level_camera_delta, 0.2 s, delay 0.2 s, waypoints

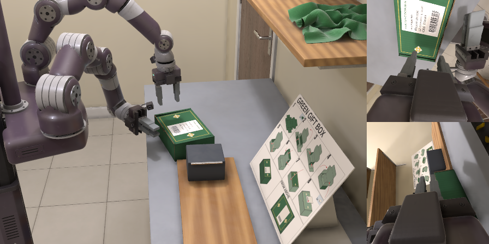R -115 808 1393, 67 6 -74, -7 100 2, 14. L -68 749 1520, 4 100 -1, -94 3 -35, 55. Base. Camera 1768, -1 49 87, 100 2 0

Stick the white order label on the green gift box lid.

R478490484502513501531 L460465570500500501508 B500499500
